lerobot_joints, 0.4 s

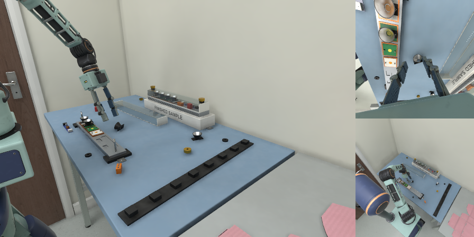R joints -69 43 -30 102 4 45 -72, 414 282 73, 14 -28 -95, 91 41 2, 50. Torso joints 409. Base. Camera 97 -579 355, 59 73 -34, 77 -64 -4
{"j1.pos": -69.0, "j2.pos": 43.2, "j3.pos": -30.2, "j4.pos": 102.3, "j5.pos": 3.8, "j6.pos": 44.6, "j7.pos": -72.1, "grip.pos": 36, "t1.pos": 408.5, "forward.pos": 0.0, "left.pos": 0.0, "turn_left.pos": 0.0}

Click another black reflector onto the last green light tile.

{"j1.pos": -70.2, "j2.pos": 46.2, "j3.pos": -30.6, "j4.pos": 99.5, "j5.pos": 1.1, "j6.pos": 45.8, "j7.pos": -72.4, "grip.pos": 36, "t1.pos": 408.5, "forward.pos": 0.0, "left.pos": 0.0, "turn_left.pos": 0.0}
